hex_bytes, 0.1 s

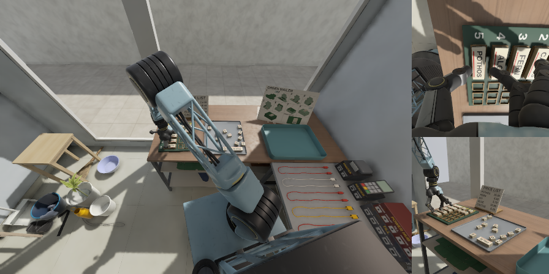R -278 843 616, 0 100 4, -1 -4 100, 38, tips 0 -31 176, 30 116 164, 0 31 179, -30 116 165. Camera 908, 0 78 62, 100 0 0

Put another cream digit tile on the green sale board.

75E8997D67FB7F8913C9D8007DD80D8008237E580082781A80081E7DC
